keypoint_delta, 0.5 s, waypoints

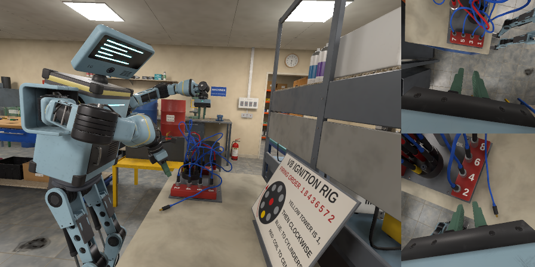R -132 327 849, 38 91 20, 48 -1 -88, 21. L 11 104 1336, -3 96 -26, -99 1 14, 21. Base. Camera 455, 1 16 99, 100 -5 0

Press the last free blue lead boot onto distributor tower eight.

R542490486416523455417523456 L500500500 B500500500
